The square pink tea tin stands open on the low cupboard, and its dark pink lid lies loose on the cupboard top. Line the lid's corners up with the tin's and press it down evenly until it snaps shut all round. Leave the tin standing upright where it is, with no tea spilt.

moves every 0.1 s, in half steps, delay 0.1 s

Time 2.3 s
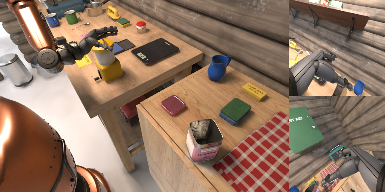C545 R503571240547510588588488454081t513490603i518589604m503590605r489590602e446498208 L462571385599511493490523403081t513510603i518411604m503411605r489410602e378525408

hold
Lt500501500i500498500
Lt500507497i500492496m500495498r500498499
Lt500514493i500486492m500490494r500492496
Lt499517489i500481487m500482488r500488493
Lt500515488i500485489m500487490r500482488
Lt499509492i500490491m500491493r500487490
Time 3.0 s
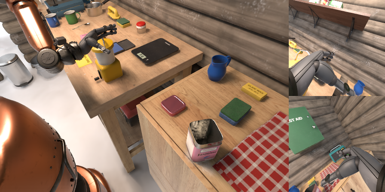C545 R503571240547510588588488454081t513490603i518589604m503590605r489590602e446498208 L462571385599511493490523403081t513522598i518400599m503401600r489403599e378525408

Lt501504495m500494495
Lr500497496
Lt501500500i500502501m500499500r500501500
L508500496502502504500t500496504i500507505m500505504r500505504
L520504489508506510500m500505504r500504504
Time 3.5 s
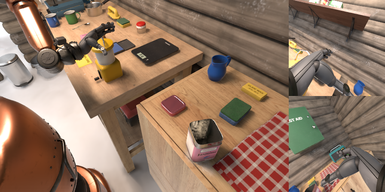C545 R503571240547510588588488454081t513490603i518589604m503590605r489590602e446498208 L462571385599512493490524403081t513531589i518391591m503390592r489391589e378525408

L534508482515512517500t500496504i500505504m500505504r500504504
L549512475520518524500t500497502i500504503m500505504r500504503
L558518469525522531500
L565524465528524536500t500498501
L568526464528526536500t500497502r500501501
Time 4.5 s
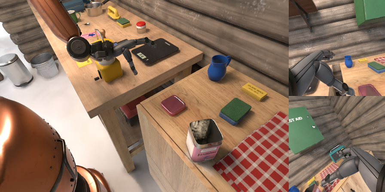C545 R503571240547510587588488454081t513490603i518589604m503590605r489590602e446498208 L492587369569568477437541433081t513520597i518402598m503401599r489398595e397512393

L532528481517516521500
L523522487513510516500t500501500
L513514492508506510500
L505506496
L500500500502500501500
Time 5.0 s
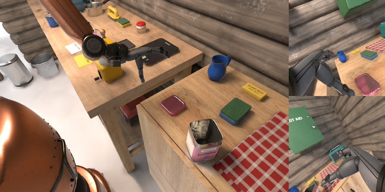C545 R503571240547510587588488454081t513490603i518589604m503590605r489590602e446498208 L498593365555581479424537446081t513522596i518399597m503399598r489398595e406511385

hold
L500500500500500500500i500501501m500501501r500502501
L507512493499500504500t500496503i500502502r500504503
L520530485498500511500t500490504i500505502m500503501
L535548473498500518500t500498502i500503502m500503502
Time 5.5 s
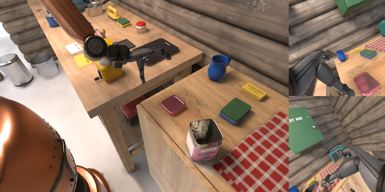C545 R503571240547510588588488454081t513490603i518589604m503590605r489590602e446498208 L500595364552583479423535446081t513521598i518400598m503400599r490400597e407511384

L544566465497500525500t500495502i500505502m500503501
L545576463495500528500t501485505i500510504m500505502
L543582466495500528500t500500499i500501500m500501500
L534578475497500525500t500494502i500504502m500503501
L524570483498500520500t500510497i500494498m500498500
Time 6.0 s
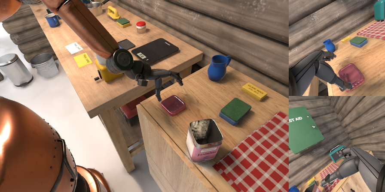C545 R503571240547510587588488454081t513490603i518589604m503590605r489590602e446498208 L509613356534591476418516445081t513509602i517409602m503405601r490402598e422520370

L514560490500500514500
L505548496t500507497
L500534500
L499520502
L500510500
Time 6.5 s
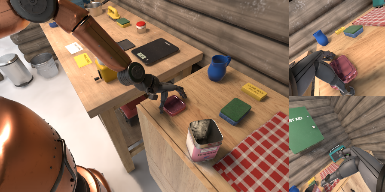C545 R503571240547510587588488454081t513490603i518589604m503590605r489590602e446498208 L513629354524594475417506445081t513518599i518403600m503403601r490402598e429530361

hold
hold
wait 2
L498498499i500501501m500501501r500502501
L498496499t500489505i500512505m500512504r500513504
L497496501r500513504
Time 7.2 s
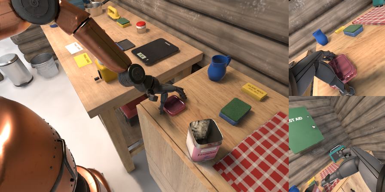C545 R503571240547510588588488454081t513490603i518589604m503590605r489590602e446498208 L513629354524594475417506445081t513518599i518403600m503403601r490402598e429531361

Li500512504m500512503r500511503
Lt500492503m500504501r500505501
Lt500500499i500505501
Lt500494501i500508502m500502501r500507500
Lt500488502i500512502m500505501
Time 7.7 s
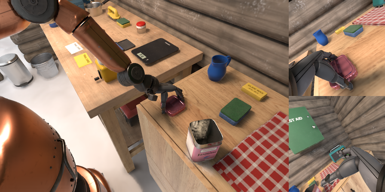C545 R503571240547510588588488454081t513490603i518589604m503590605r489590602e446498208 L512629354524594475417507445081t513509604i518416605m503415605r490415602e429531362

L498500499t500485502m500505500r500505500
hold
Lt500485503
Lt499493502i500506501m500501500
L500496500t499497501i500505501r500502501
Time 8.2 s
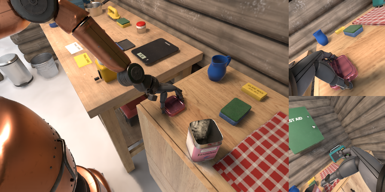C545 R503571240547510588588488454081t513490603i518589604m503590605r489590602e446498208 L512629354524594475417506445078t513508603i518418606m503418605r490418602e429531362

L500490500t499498500i500504500m500499500
L500474500t500495501m501500500r500501500
L500456500t500493501m500501500r499500500
L501436498499504502500t500496501m500501500
L499418497499508502500t500499500i499503501m499500500
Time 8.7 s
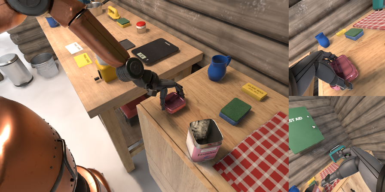C545 R503571240547510588588488454081t513490603i518589604m503590605r489590602e446498208 L512624354524594475417507445079t513509603i518418605m504417606r490418602e428526361

L502406489500512500500t500501500i499503501r501500500
L505402482500516500500i500502501
L511408466500520500500t500501500m500499500r500501500
L519420448500520500500t500497501
L527440426500520500500t500493502i500503500m500501500r500502500
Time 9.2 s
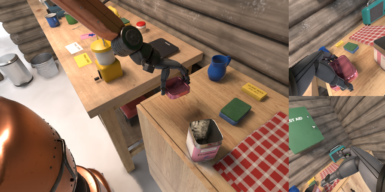C545 R503571240547510588588488454081t513490603i518589604m503590605r489590602e446498208 L514597348520594471410506458081t513511603i518418606m503417606r490418602e424508355

L530460411500520500500t500488502i500506500m500503500r500503500
L531484405500518500500t500487502i499507501
L534500405500518500500t500490502
L533510409500518500500t499495501i500505501m500501500
L529514418500516500500t499498500i500504500m501500500
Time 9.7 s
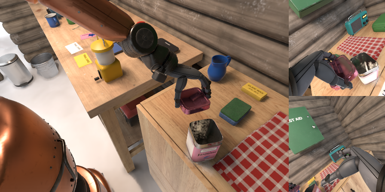C545 R503571240547510587588488454081t513490603i518589604m503590605r489590602e446498208 L523591324514594468403506475078t513508603i517418605m503417605r489419602e427507336

L522518433500514500500t499499500i500502500
L517518446498510499500t499500500r500502501
L513516463498506499500t499501500i500501501
L507512476t499501500m500499500
L504506488r501500500
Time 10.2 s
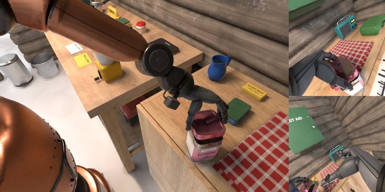C545 R503571240547510587588488454081t513490603i518589604m503590605r489590602e446498208 L529596309511594467401506484081t513511603i517417605m504417605r489419602e431517326

Lt500498500i500503500
Lt500493501i500506500m500502500r500501500
Lt500488502i500508501m500503500r500502500
Lt500488502i500509501m500504500
Lt500490502i500508501
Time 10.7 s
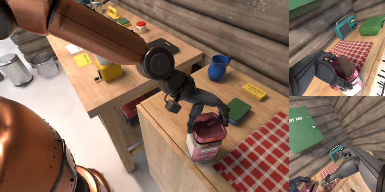C545 R503571240547510588588488454081t513490603i518589604m503590605r489590602e446498208 L529596308511594467401506484079t513509603i517418605m504417605r489419602e431519325

Lt499495501i500507501m500501500
L499498502t499498500i500505501r500501500
Lt499500500i500504501m499500500
Lt499501500i500503501m500499500
Lt499501499
Lt499501499i500502500
L500504500504500498500t500498500i500502500r500501500
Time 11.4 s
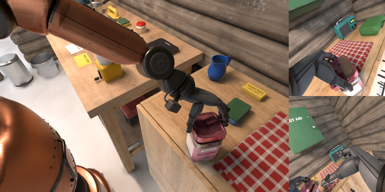C545 R503571240547510588588488454081t513490603i518589604m503590605r489590602e446498208 L529596308511594467401506484081t512511602i518419606m504417605r489419602e431519325

L502510501509500497500t500493502i500504500m500501500r500502500
L502514501511500498500t501487503i500507501m500503500r500503500
L500512500t500484503i500510501m500504500
L498510499r500504501
L499504502t499486504i499514500m500508500r500503501
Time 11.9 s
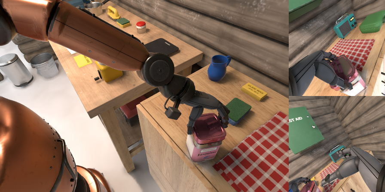C545 R503571240547510588588488454081t513490603i518589604m503590605r489590602e446498208 L529599308512595472402508485078t513509603i518419605m504418605r489419602e431520323

Lt499490503i499512500m500507500r500502500
Lt500491503i500510500m500505500r500501500
Lt500487503i500508500m500503500
Lt500480505i500511501m500504500r501502500
Lt500477505i500513501m500505500
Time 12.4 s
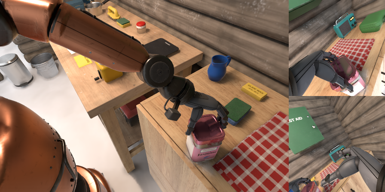C545 R503571240547510588588488454081t513490603i518589604m503590605r489590602e446498208 L529600308512595472402508485080t512512603i517421605m504420605r489420602e432520323

L503500499501498503500i500514501m500506500
L504500498501498506500t500480504
L501500498502500504500t500481504
L500502500t500482504i499514501
L499506502t500483504i499513501m500506500
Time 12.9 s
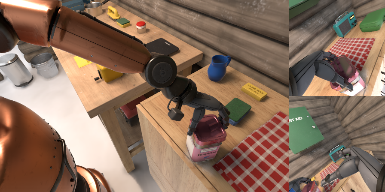C545 R503571240547510588588488454081t513490603i518589604m503590605r489590602e446498208 L530600308510596473401506484079t513511603i518420605m504419605r490420602e432522321

L499508502t500480504i499515501m500507500r500503500
L500510500t500479504
L500510500t500480504i500514500m500506500
Lt500481504
Lt500480504r500503501
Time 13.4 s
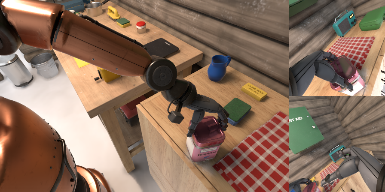C545 R503571240547510588588488454081t513490603i518589604m503590605r489590602e446498208 L530602308510596473401506484079t513511603i517420605m504420605r489420602e432524321

Lt500479504i499514501
Li499515501
L498500499t500473504i499518500m500508500
L498504499t501458502i500526498m500512499r500505500
L500508500t502449499i500531497m500515499r501506500
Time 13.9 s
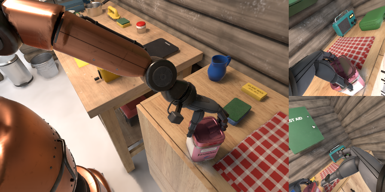C545 R503571240547510588588488454081t513490603i518589604m503590605r489590602e446498208 L530602308510596473401506484078t513511603i517420605m504420605r489420602e432524321

L499512502
L497510501r501507500
L497512501i499531497
L497516501
L496520502
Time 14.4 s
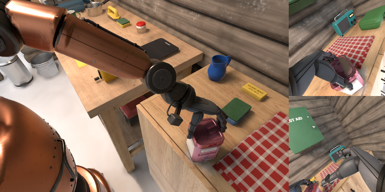C545 R503571240547510588588488454081t513490603i518589604m503590605r489590602e446498208 L529604308510596473401506484077t513509604i518421605m504420605r490421602e433525321

L494524501
L494528501501500503500
L494532501t499451499m500515499
L493536500t500449498m500516499
L493540500
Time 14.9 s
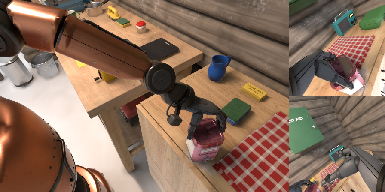C545 R503571240547510588588488454081t513490603i518589604m503590605r489590602e446498208 L529604309511596473402507484077t515509604i517420605m504420605r490421602e433525322

L490544500
L490548500
L490554500
L503502499500500500500
L501500498501500503500
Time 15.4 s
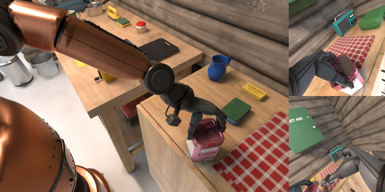C545 R503570240547510588588488454081t513490603i518589604m503590605r489590602e446498208 L529605309512596473402508484076t517508604i518420605m504420605r490420602e433526323

hold
hold
hold
hold
L497504498501500503500t499457500i500527499m500514499r500506500
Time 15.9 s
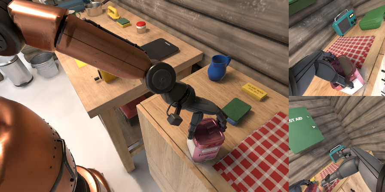C545 R503571240547510588588488454081t513490603i518589604m503590605r489590602e446498208 L530604309511596473401507484076t516508604i517420605m503420605r489421602e433525322

L497502498t499482503i500511501m500506500r500502500
Lt500501500i500499500m500499500r500499500
L498498499t500503498i500497500m500497500r500497500
L498488499t500504497i500496500m500496500r500496500
L498476499t499510494i500484494m500484495r501483496
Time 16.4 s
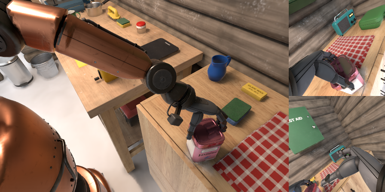C545 R503571240547510588588488454081t513490603i518589604m503590605r489590602e446498208 L529604308510596473401505484081t516511603i517416605m503417605r489418602e433525321

L493456503501500498500t497511493
L485438504499500494500t497505498i500490496m500490497
L470422511497500483500t499499501i500498499m500497499r500497499
L451418518496500473500
L432422521495500468500t500498501e453414635
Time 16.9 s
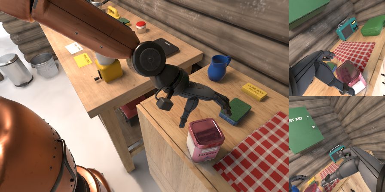C545 R503571240547510588588488454081t513490603i518589604m503590605r489590602e446498208 L525589310518594472402514484081t514519599i517403600m503403601r490402598e429511326

L422428522497500466500t499500500e449440635
L425442517494500469500e451462610
L434458515495500475500
L446474511496502481500
L459486511497502486500
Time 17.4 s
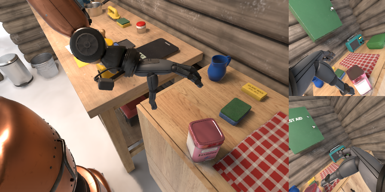C545 R503571240547510588588488454081t513490603i518589604m503590605r489590602e446498208 L507573315543585470410540483081t513518599i517403600m503403601r490403598e415496356

L477494506
L492498502499500497500
hold
hold
hold
